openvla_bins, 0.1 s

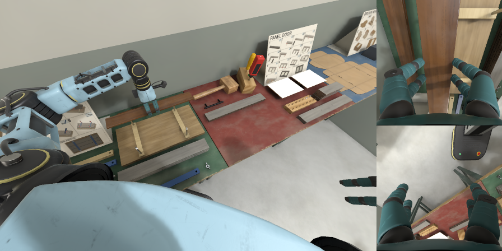R 439 167 280, 0 53 85, -96 -23 14, 112, tips 19 -66 131, 19 66 131, -19 66 131, -19 -66 131. L -173 -85 601, 0 52 86, 41 78 -47, 48, tips 19 30 130, 19 -34 131, -19 -34 131, -19 31 131. Base. Head 16 58. Camera 617, 0 -53 -85

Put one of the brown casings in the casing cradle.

128 128 128 128 128 128 255 128 128 128 128 128 128 128 128 128 128 128 128 135 142 121 128 128 128 76 128 128 128 128 128 128 128 128 128 128 128 128 128 128 128 128 128
